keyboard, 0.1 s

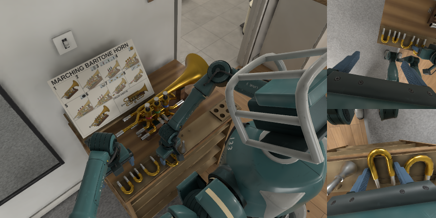R -7 1023 498, -1 100 0, -68 -1 -74, 64. L -184 790 327, 0 100 1, 77 0 64, 110. Base. Camera 1037, -2 80 60, 100 3 0

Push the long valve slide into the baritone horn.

R> x12
